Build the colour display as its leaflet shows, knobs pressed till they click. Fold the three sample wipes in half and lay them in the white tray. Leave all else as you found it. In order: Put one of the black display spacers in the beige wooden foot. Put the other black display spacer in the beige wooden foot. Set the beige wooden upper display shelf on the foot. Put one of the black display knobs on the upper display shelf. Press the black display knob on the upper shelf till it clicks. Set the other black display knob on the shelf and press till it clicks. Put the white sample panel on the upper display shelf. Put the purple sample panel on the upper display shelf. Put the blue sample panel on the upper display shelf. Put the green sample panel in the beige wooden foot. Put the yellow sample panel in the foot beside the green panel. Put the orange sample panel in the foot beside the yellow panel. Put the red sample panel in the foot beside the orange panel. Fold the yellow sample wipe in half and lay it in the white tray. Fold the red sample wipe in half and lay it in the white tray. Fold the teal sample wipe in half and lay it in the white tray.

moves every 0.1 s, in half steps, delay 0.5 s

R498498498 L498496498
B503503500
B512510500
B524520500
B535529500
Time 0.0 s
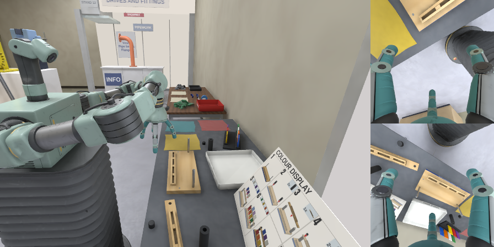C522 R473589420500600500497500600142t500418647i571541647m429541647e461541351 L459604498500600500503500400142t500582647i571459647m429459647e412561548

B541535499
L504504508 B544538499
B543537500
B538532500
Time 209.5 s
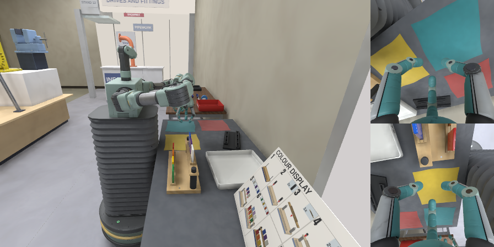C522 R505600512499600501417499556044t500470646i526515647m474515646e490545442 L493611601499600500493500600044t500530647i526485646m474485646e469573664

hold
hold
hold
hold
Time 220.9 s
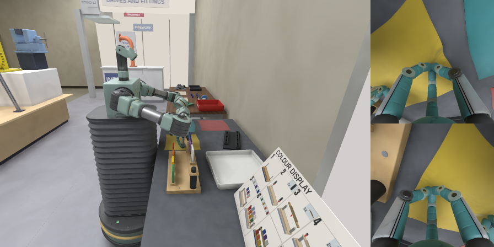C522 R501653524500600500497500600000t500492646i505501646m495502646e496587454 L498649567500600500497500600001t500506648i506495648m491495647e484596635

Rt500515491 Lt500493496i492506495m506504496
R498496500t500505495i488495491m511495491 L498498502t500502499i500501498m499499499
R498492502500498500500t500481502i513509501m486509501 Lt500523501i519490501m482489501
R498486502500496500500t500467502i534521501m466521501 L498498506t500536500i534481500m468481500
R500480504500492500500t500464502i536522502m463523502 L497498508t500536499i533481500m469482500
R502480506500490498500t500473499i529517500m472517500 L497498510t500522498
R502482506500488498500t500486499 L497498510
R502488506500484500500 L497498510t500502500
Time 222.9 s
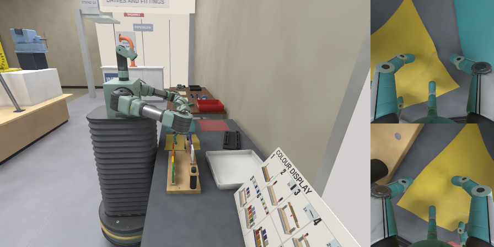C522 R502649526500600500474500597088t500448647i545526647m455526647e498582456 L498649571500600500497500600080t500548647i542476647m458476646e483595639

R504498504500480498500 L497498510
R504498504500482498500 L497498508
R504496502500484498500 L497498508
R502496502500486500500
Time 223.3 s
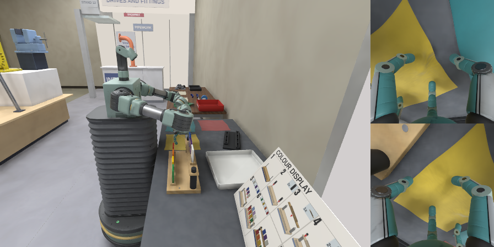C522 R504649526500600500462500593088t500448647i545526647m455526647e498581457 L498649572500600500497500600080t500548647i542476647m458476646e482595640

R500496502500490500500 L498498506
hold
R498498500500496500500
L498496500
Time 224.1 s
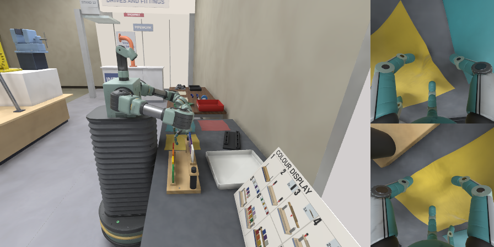C522 R505649527500600500448500586088t500448647i545526647m455526647e499580458 L498650575500600500497500600080t500548647i542476647m458476646e481595642

R498506500 L498506500
R498514500 L498514500
R498520500 L498522500
R498522500 L498524500
R498518500 L498520500
R498514500 L498516500
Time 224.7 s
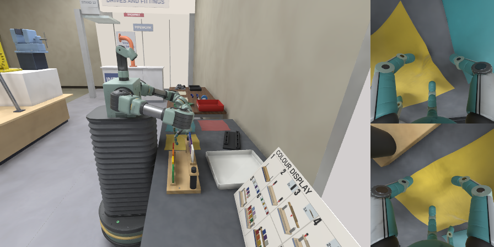C522 R505649527500600500448500585088t500448647i545526647m455526647e499580458 L498649575500600500497500600080t500548647i542476647m458476646e481595642

R498512500 L498514500
R498510500 L498510500
R498506498i500501501 L498508502m500499501
L498506502i500498501
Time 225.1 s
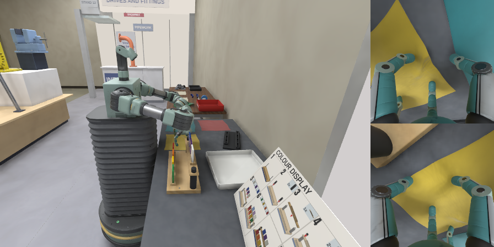C522 R505653527500600500447500585088t500448647i545526647m455526647e499582458 L498653575500600500497500600080t500548647i542476647m458476646e480597642

L498504502
R498504498i500502501
hold
Ri499502501
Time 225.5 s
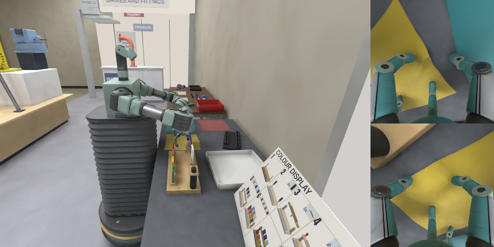C522 R505653527500600500448500585088t500448647i545525646m455526646e499582458 L498653574500600499497501600080t500548647i542477646m458477646e480598642

Li499498501
Lm499499501
hold
Rm501500501
Rt500502500i497500501m503499501 Lt500497500i497500501m502501501
Rt500511500i490495500m510494500 L498506498t500489500i490505500m509505500
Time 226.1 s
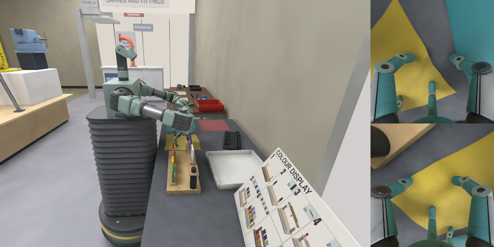C522 R505653527500600500447500585088t500448647i545526647m455526646e499582458 L498653575500600499497501600080t500548647i542476647m459476647e480597642

Rt500512500 L498504498t500488500i489506500m510506500
Rt500512500i494497500m510494500 L498504496t500488500i497501500m507504500
Rt500512500i501501500m511494500 Lt500487500i500498500m500499500
Rt500499500m511494500 L498506498t500487499
R498504500m511494500 L496504498t500499499i496500499m504501499
Rt500507498i493496499m506496498 L496504496t500496498i487505498m513506498
Rt500516496i483492497m514492495 L496504494t500496500i494501500m506502500
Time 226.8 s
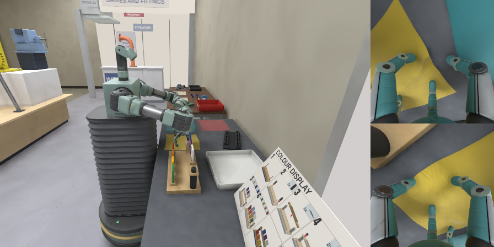C522 R505653527500600500447499585079t500455647i544525647m459524647e498582458 L498653574500600499497501600071t500539647i541478647m460478647e480597642

Rt500522494i475487494m522487491 Lt500497501i489504500m500499500
Rt500517495i475486494m520488492 L496502496t500498501i490504500
R500502500t500514496i482489495m515491494 L498502496t500498500i489504500
Rt500510498i489493497m509495497 L500504496t500495498i493502499m509502499
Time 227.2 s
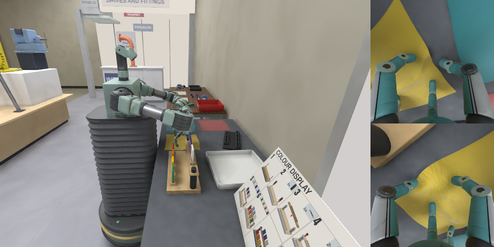C522 R505653528501600500447500585073t500458647i546525647m466520648e499582458 L498653574500600499497501600061t500526646i541479647m461479647e480597642

R498502502t500509499i492495499m507496499 L500504496t500499500i499498500m502499500
R498504500t500507500i494497499m506497500 L500504496m508503501
R498506500t500506500m505497500 L498502496m510505501
Rt500504500i498499500m503498500 L498502494
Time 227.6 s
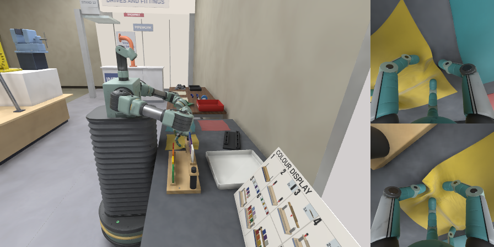C522 R505654527500600500448500585028t500479642i524514642m485509640e498583458 L498653573500600500497500600053t500523647i534483646m463481646e480598641

Rt500503501i501501502m500499502 Lt500499500i497499500m503501500
Rt500501502i503502503m498500503 L494504496t500492497i488505497m511504496
Rt500499502i505502503m496501503 L494506498t500485494i480510494m519508493
Rt500498502i505502503m496501503 L496504496t500484492i477512491m523511490
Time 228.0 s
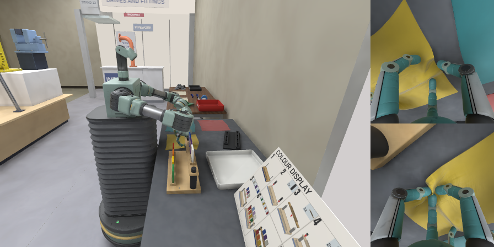C522 R505654527500600500448500585007t500489641i514508640m494504639e498583458 L498653572500600500497500600048t500521646i534484646m467482646e481598640

R496506500t500497502i505502502m496501502 Lt500488495i483510493m516509493
Rt500497503i505503503m496501503 Lt500492497i490506496m510506496
Rt500496503 L498498500t500495500i496503500m504503500
Ri505503503m495502503 Lt500497500i498502500m502502500
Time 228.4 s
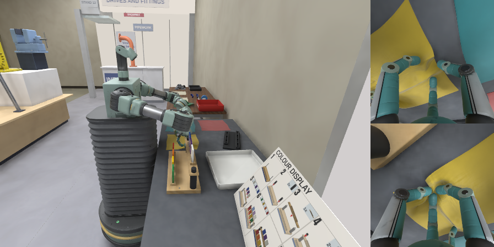C522 R505654527501600500448500585007t500490643i514509642m494505642e498583458 L499653571501600500497500600042t500519646i530483646m471485646e481598640

Rt500497502m496502502 Lt500498501i501500501m499500501
Lt500500502i503499502m498499502
Lt500501503i505498503m496498503
Rm496502502 Lm496498503
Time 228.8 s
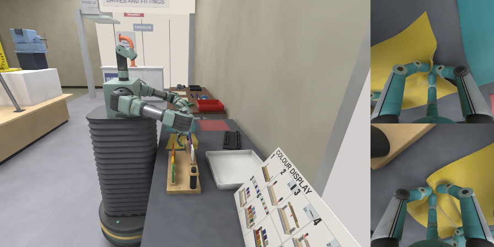C522 R505654527501600500448500585010t500490643i517510644m491506644e499583458 L498654571500600500497500600005t500505641i511492640m489493640e481598639

hold
Ri505503502 Li502499502
Lt500501501i503499502m497499502
R496506500t500500501i501500501m500499500 Lt500498500i498501500m501501500
Rt500506498i493496497m508495496 L498502500t500491495i490506495m510506495
R496504500t500512494i485491492m515491490 Lt500484491i482511489m518511489
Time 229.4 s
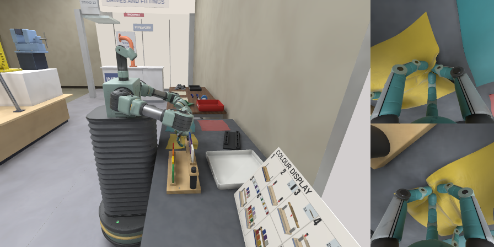C522 R505654527501600500448500585011t500490644i517510644m491506644e498583458 L498654571500600500497500600011t500505645i515491644m486491644e481598639

Rt500514492i483490490m518489487 L498502500t500485491i482511489m517511489
R496502502t500514492
Ri492494495
Rt500514492 L498502500
hold
R496504502 Lm516511489
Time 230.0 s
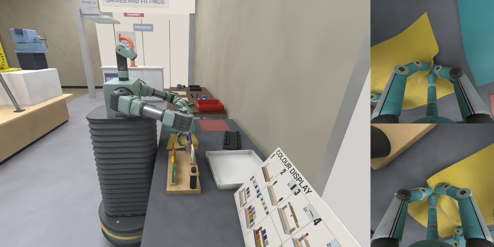C522 R505654527501600500448500585003t500492644i510506641m492506644e498582458 L498654571500600500497500600005t500502644i513492644m489492643e481598639

hold
hold
R496502502
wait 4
R496504502
hold
hold
R496500502 L500500500
R494496502 L500496500
R494490502 L500490500
R494484502m518488487 L500484500
R496478500 L498478500
R496476500t500514492 L498476500
R496476500 L498476500
R498476500 L498476500
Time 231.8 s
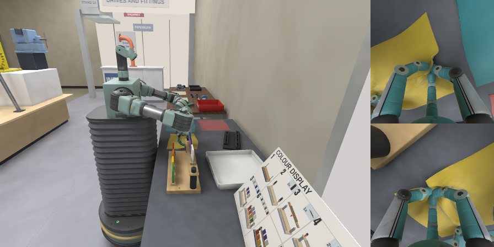C522 R505654527500600500448500585001t500492643i505505639m492506644e499582458 L498654571500600500497500600005t500502644i512491644m489492643e481598639

R498476500 L500476500
R498476500t500514492 L500476500
R496478500 L500476500
R496478500 L498476500
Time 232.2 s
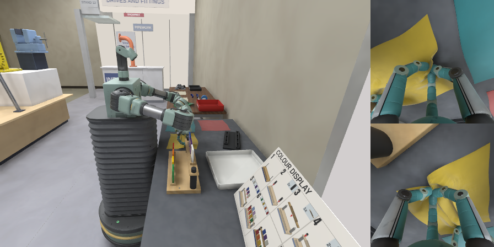C522 R504650527500600500448500585000t500492644i505505639m492506644e499581458 L499650571500600500497500600005t500502644i512491644m489492643e482596639

R496478500500500502500 L498478500
R498480500t500514492i493494495 L498480500
R498484500 L498484500
R498488500 L498488500
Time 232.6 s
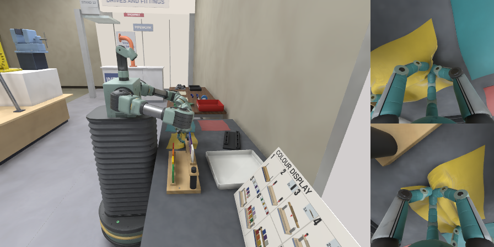C522 R504647527500600500448500585000t500493644i505505639m492506644e499578458 L499647571500600500497500600005t500502644i512491644m489492643e483594639

hold
Rt500514492i493493495m519487487
hold
Rt500515492
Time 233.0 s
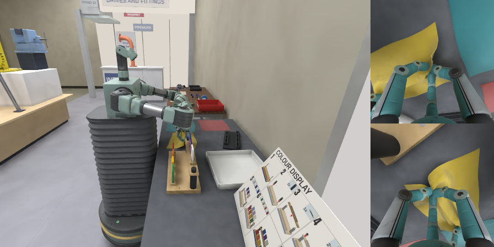C522 R504644527499600500448500585001t500493644i505506639m492507644e499577458 L499644571500600500497500600005t500502644i512491644m489492643e484592639

Rm519487486
Ri492493495
Rt500515491
R498492500t500516491m520486485 L500492500
R498484500i492492494 L500484500
R498472500 L502472500
R498458500 L504458500
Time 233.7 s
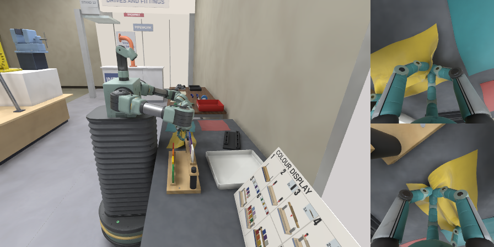C522 R504644527499600500448500585000t500493645i505506640m493507645e499576457 L499643571500600500497500600005t500502644i512491644m489492643e484592639

R498448500i491492493 L506448500
R498444500500500498500 L506442500
R498442500 L508442501
R498442498 L508442501
R500442500 L512442503
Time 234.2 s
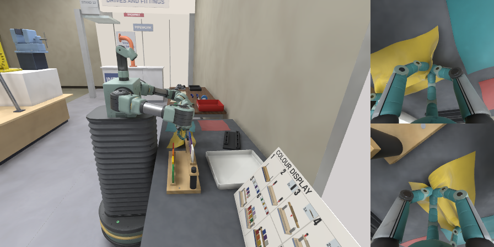C522 R504641527499600500448500585000t500494645i505506640m493507645e499575457 L499641571500600500497500600005t500502644i512491644m489492643e484590639

R504442500 L514442501498500500500
R508442501 L518444501
R514444499 L520444501
R520446499 L526448502
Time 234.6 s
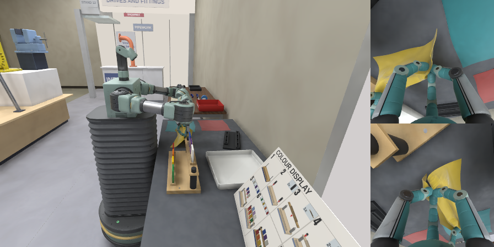C522 R504632527500600500448500585000t500494645i505506640m493507645e500569457 L501632571500600500497500600005t500502644i512491644m489492643e486583639

R528452500 L532450502
R530456500 L534458504
R530462500 L532462504
R526468500 L528470504
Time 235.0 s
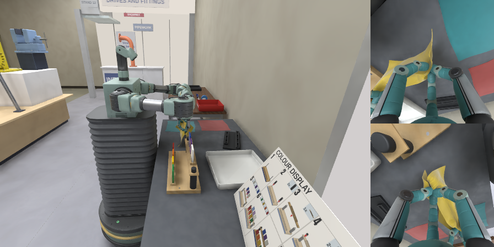C522 R505624527500600500448500585000t500494645i505506640m493507645e500564457 L503624571500600499497501600005t500502644i512491644m489492643e487579639

R520476499 L522476501
R514484499 L514484501
hold
R502494500 L502494500
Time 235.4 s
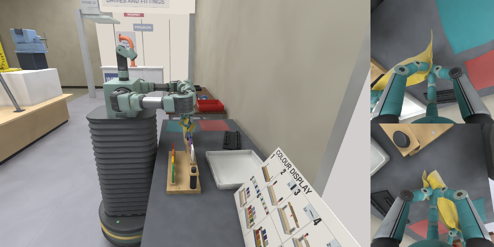C522 R510617527500600500448500585000t500494645i505506640m493507645e500559457 L509617572500600499497501600005t500502644i512491644m489492643e488573638

hold
hold
hold
hold
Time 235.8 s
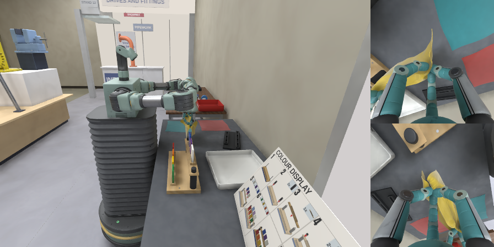C522 R513613527500600500448500585000t500494645i505506640m493507645e500556458 L512613572500600499497501600005t500502644i512491644m489492643e489569637

hold
hold
hold
hold
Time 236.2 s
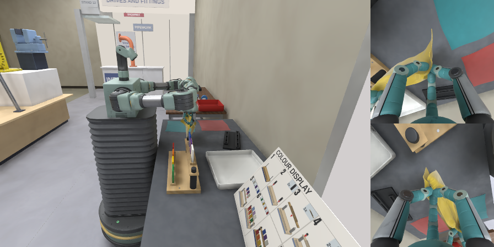C522 R514613527500600500448500585000t500494645i505506640m493507645e500555458 L513613572500600499497501600005t500502644i512491644m489492643e489569637

hold
hold
hold
hold
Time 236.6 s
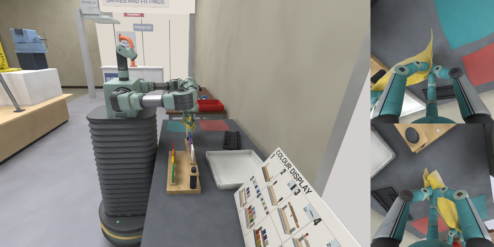C522 R514613527500600500448500585000t500494645i505506640m493507645e500555458 L513613572500600499497501600005t500502644i512491644m489492643e489569637

hold
hold
hold
hold
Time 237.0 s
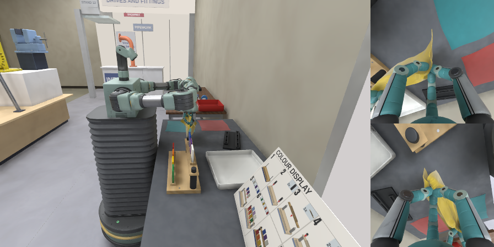C522 R514613527500600500448500585000t500494645i505506640m493507645e500555458 L513613572500600499497501600005t500502644i512491644m489492643e489569637

hold
hold
R504496500500502500500 L508498501
R512496503500504500500 L520498499500502500500
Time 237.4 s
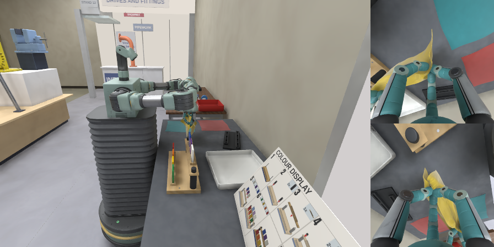C522 R514613527500600500448500585000t500494645i505506640m493507645e500555458 L513613572500600499497501600005t500502644i512491644m489492643e489569637

R522498503500506500500 L538496501500504500500
R532498506500506500500 L552496500500506500500
R538498507500508498500 L562496500500506500500
R540498507500508498500 L566498498502508498500
R540498507500508498500 L568498499
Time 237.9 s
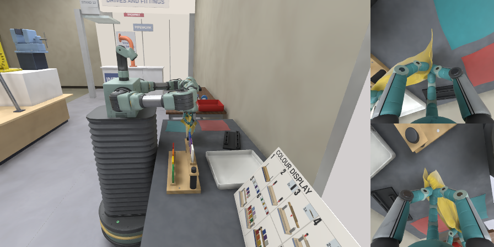C522 R514613527500600500448500585000t500494645i505506640m493507645e500555458 L513613572500600499497501600005t500502644i512491644m489492643e489569637

R538498507500508500500 L568496499500506498500
R540496507500508500500 L566496500500506498500
R540498507500510500500 L566496500500508498500
R540500507500510498500 L566496500500508498500
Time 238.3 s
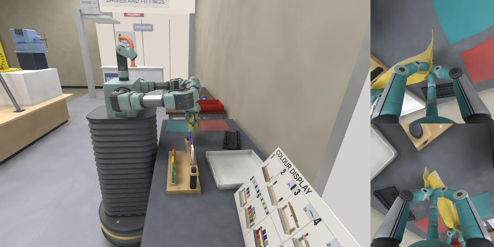C522 R518613528500600500451500587000t500494645i505506640m493507645e500555460 L520613572499600499500501600005t500502644i512491644m489492643e490567635

R538504507500510498500 L566498500500508500500
R534512504 L566500498500508500500
R530520502 L566502498500510498500
R522528501500502500500 L558514500
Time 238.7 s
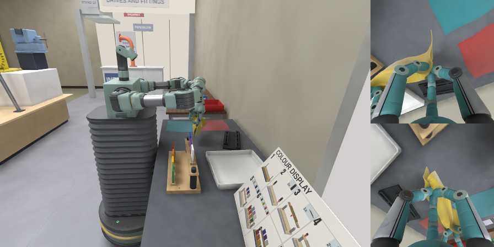C522 R525613529500600500455500589000t500494645i505506640m493507645e501555462 L531613572500600500503500600005t500502644i512491644m489492643e492565630

R514532499 L548528499
R508532499 L528538500
R504530498 L512542501
R500524500 L500538502
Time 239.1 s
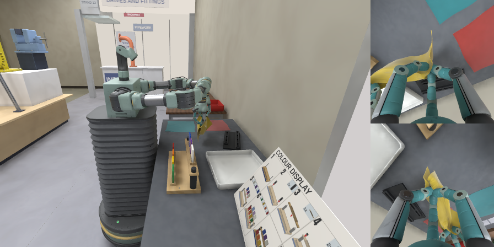C522 R532614530500600500460500591000t500494645i505506640m493507645e502556466 L544613572499600500509500600005t500502644i512491644m489492643e495562621

R498518500 L494530502
L494518502
L496508500
hold
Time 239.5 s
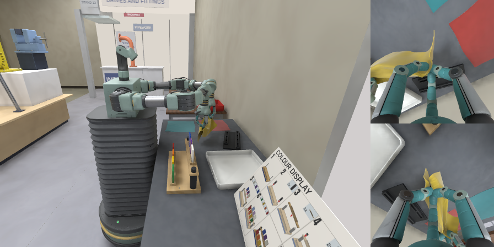C522 R535619530500600500460500592000t500494645i504506640m493507645e503559467 L551617572500600500511500599005t500502644i512491644m489492643e496563617

R498498500
hold
hold
hold
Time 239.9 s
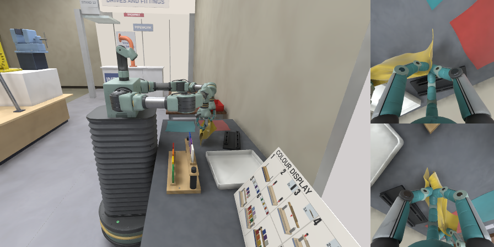C522 R535623530500600500460500592000t500494645i504506640m493507645e503561467 L551622572500600500511500599005t500502644i512491644m489492643e496567617

hold
R502498500 L492498501
R506500498498498500500 L488500501500498500500
R512502497498494500500 L484504503500496502500
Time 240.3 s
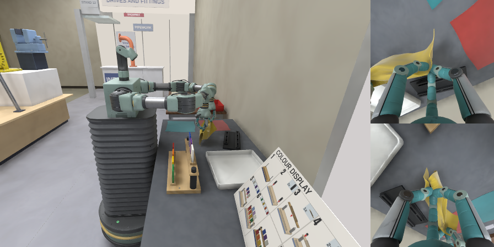C522 R535623530500600500460500592000t500494645i504506640m493507645e503561467 L551623572500600500511500599005t500502644i512491644m489492643e496567617

R518504495500492500500 L480506505500494502500
R522504494500492500500 L476508504500494500500
R522506494500492500500 L474508504500494500500
R522508496500492500500 L474508502500494500500
